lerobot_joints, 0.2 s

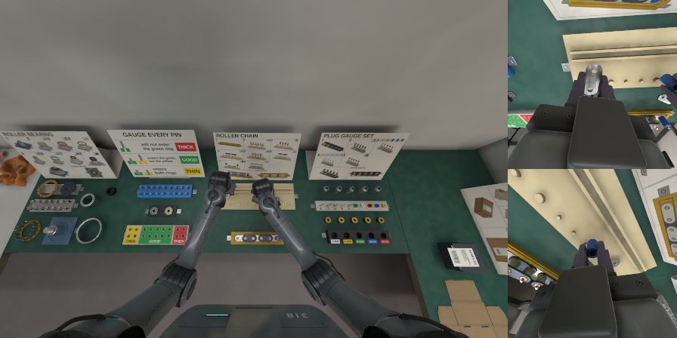R joints 4 -5 -32 78 16 -83 -46, 398 -33 70, 1 0 -100, 89 -46 0, 21. L joints 2 -1 -17 85 7 -86 -4, 426 134 86, 0 0 -100, -24 -97 0, 28. Torso joints 643. Base. Head 0 69. Camera 216 0 950, 36 0 -93, 0 -100 0
{"right_j1.pos": 3.5, "right_j2.pos": -4.5, "right_j3.pos": -31.5, "right_j4.pos": 78.1, "right_j5.pos": 15.5, "right_j6.pos": -82.8, "right_j7.pos": -46.3, "right_grip.pos": 22, "left_j1.pos": 1.6, "left_j2.pos": -1.1, "left_j3.pos": -17.0, "left_j4.pos": 84.8, "left_j5.pos": 7.2, "left_j6.pos": -86.3, "left_j7.pos": -4.4, "left_grip.pos": 30, "t1.pos": 642.6, "forward.pos": 0.0, "left.pos": 0.0, "turn_left.pos": 0.0, "pan.pos": 0.0, "tilt.pos": 68.7}

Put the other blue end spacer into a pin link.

{"right_j1.pos": 0.1, "right_j2.pos": -2.1, "right_j3.pos": -40.2, "right_j4.pos": 84.5, "right_j5.pos": 17.7, "right_j6.pos": -85.5, "right_j7.pos": -43.5, "right_grip.pos": 15, "left_j1.pos": -3.4, "left_j2.pos": 0.7, "left_j3.pos": -14.7, "left_j4.pos": 90.6, "left_j5.pos": 0.0, "left_j6.pos": -86.9, "left_j7.pos": -13.1, "left_grip.pos": 0, "t1.pos": 642.7, "forward.pos": -0.1, "left.pos": 0.2, "turn_left.pos": 0.0, "pan.pos": 0.0, "tilt.pos": 68.7}
